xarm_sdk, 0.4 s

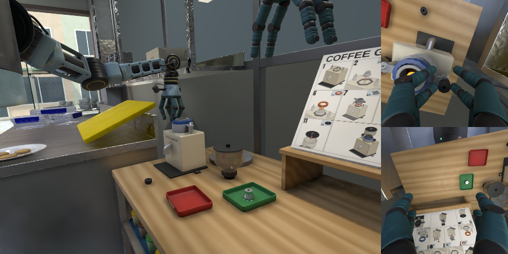R 565 -78 389, 0 0 -100, 0 100 0, 112, tips 19 -66 131, 19 66 131, -19 66 131, -19 -66 131. L 502 491 207, -8 -4 -100, -41 91 0, 30, tips 19 23 131, 19 -23 131, -19 -20 130, -19 19 130. Base. Camera 256 -387 324, 35 92 -18, 93 -36 -6
right.set_servo_cartesian([564.6, -77.7, 389.0, -179.9, -0.1, -180.0])
right.set_gripper_position(850)
right.move_thumb(18.6, -65.8, 131.2)
right.move_index(18.6, 65.7, 131.2)
right.move_middle(-18.6, 65.7, 131.2)
right.move_ring(-18.6, -65.7, 131.2)
left.set_servo_cartesian([501.9, 490.9, 206.8, -180.0, -4.9, -155.9])
left.set_gripper_position(226)
left.move_thumb(18.7, 23.3, 131.3)
left.move_index(18.6, -22.6, 131.0)
left.move_middle(-18.6, -19.6, 129.7)
left.move_ring(-18.6, 19.2, 129.7)
base.move(0.0, 0.0, 0.0)

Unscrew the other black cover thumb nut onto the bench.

right.set_servo_cartesian([564.5, -78.0, 389.0, -179.8, -0.1, -180.0])
left.set_servo_cartesian([503.1, 507.8, 207.5, -179.9, -4.7, -212.8])
left.set_gripper_position(239)
left.move_thumb(18.7, 23.6, 131.3)
left.move_index(18.6, -23.6, 131.0)
left.move_middle(-18.6, -22.7, 130.6)
left.move_ring(-18.6, 23.0, 129.7)
base.move(-0.1, 0.0, 0.0)
